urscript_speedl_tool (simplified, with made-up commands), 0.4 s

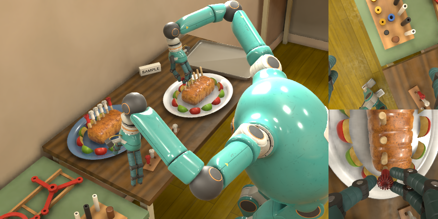R 20 1071 1619, 16 98 -12, 77 -20 -60, 17, tips 0 -18 146, 12 17 147, -12 16 146. L -178 957 969, -21 98 -5, -51 -7 86, 126, tips 0 75 145, 12 -74 147, -12 -74 147. Base. Camera 2048, -4 61 79, 100 6 0

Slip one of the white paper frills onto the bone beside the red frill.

right: speedl(in_tool([-0.005, 0.002, -0.069, 0.00, 0.00, 0.00]), a=5)
right: rq_move(201)
right: set_thumb([0.000, -0.012, 0.000])
right: set_index([0.000, 0.009, 0.000])
right: set_middle([0.000, 0.012, 0.000])
left: speedl(in_tool([0.000, 0.000, 0.000, 0.00, 0.00, 0.00]), a=5)
left: rq_move(0)
left: set_thumb([0.000, 0.000, 0.000])
left: set_index([0.000, 0.000, 0.000])
left: set_middle([0.000, 0.000, 0.000])
set_base([0.000, 0.000, 0.000])
